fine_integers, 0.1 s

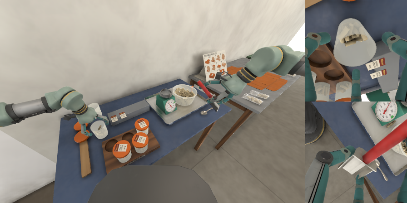R 505 -290 1046, 18 43 -89, 86 -50 -7, 89, tips 0 -11 147, 68 41 144, -54 42 145. L 476 327 878, 17 -6 -98, 75 66 9, 96, tips 0 57 147, 48 -28 147, -49 -28 147. Base. Head 0 40. Camera 111 0 1368, 76 0 -65, 0 -100 0
50454,-28994,104627,-24343,-13693,-5420,8913,0,-1068,14714,6781,4068,14426,-5372,4159,14518,47567,32683,87795,12286,26983,240,9627,0,5652,14658,4829,-2806,14651,-4864,-2784,14686,0,0,0,-2,6991

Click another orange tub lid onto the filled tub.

50420,-29008,104663,-24335,-13688,-5435,7410,0,1174,13344,6590,3092,14621,-4842,2055,14682,48546,35178,92770,12231,27194,140,9676,0,5677,14656,4856,-2834,14650,-4905,-2794,14684,-2,-14,0,11,6991
